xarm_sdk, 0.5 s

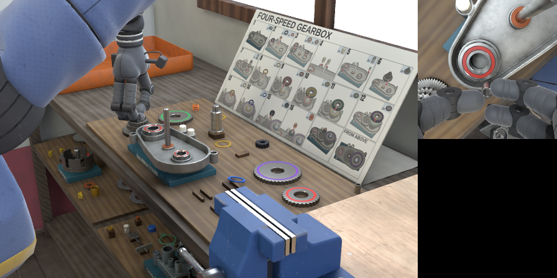R 589 19 98, 1 0 -100, -95 -31 -1, 2, tips 0 -15 159, 15 12 161, -15 8 159. Base. Camera -299 -922 597, 71 58 -40, 62 -78 -2
arm.set_servo_cartesian([589.3, 18.7, 98.1, -179.4, -0.3, -71.9])
arm.set_gripper_position(12)
arm.move_thumb(0.0, -14.5, 158.9)
arm.move_index(15.2, 12.2, 160.7)
arm.move_middle(-15.2, 8.2, 158.9)
base.move(0.0, 0.0, 0.0)

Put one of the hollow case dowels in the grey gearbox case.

arm.set_servo_cartesian([565.7, 24.3, 84.3, -180.1, -0.1, -67.9])
arm.set_gripper_position(0)
arm.move_thumb(0.0, -11.9, 157.5)
arm.move_index(15.2, 8.4, 159.2)
arm.move_middle(-15.2, 8.0, 159.0)
base.move(-0.1, 0.0, 0.0)
